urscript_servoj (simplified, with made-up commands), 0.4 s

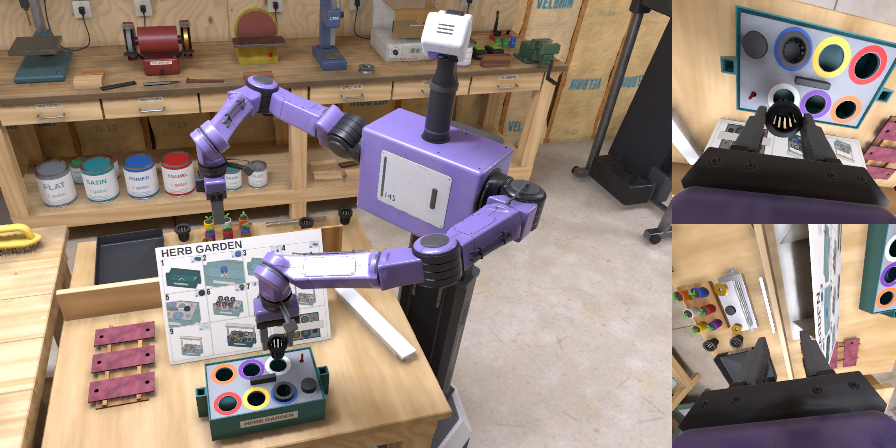R joints 155 80 32 115 -41 -113 103, 424 -386 311, 0 1 -100, 59 81 0, 44. L joints 90 -3 74 60 -55 -90 -38, 535 -74 155, 0 0 -100, 80 -60 0, 49. Torso joints 833. Base. Camera 1180 574 1152, -64 -49 -59, -63 77 4
right: servoj([2.7126, 1.3914, 0.5618, 2.0033, -0.7117, -1.9758, 1.8063])
right: rq_move(135)
left: servoj([1.5732, -0.0552, 1.2870, 1.0492, -0.9542, -1.5779, -0.6581])
left: rq_move(123)
set_torso([0.833])
set_base([0.000, 0.000, 0.0000])

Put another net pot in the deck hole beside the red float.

right: servoj([2.7123, 1.3899, 0.5622, 2.0021, -0.7106, -1.9756, 1.8057])
left: servoj([1.5039, -0.0737, 1.2821, 1.0023, -1.0182, -1.5389, -0.6878])
left: rq_move(131)
